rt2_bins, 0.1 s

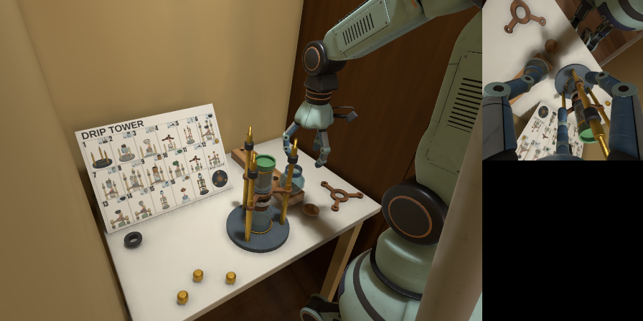R 250 -101 244, -3 1 -100, 2 100 1, 80, tips 0 -48 146, 41 24 147, -42 24 147. Base. Camera 15 539 659, 48 -67 -56, -80 -60 4

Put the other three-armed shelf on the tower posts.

0 123 112 114 128 128 125 111 128 128 128 128 128 128 128 128 128 128 128 128
